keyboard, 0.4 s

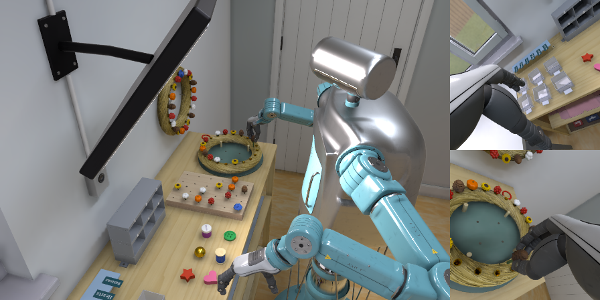R 126 916 1464, -1 100 -1, -46 0 89, 17, tips 16 30 124, 24 62 125, 7 62 125. L 51 753 546, 0 100 0, 100 0 -7, 96, tips 15 12 123, 21 -106 124, 4 -106 125. Base. Camera 1026, 0 56 83, 100 1 0

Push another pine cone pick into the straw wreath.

R> d18 f18 w22 e1 x15
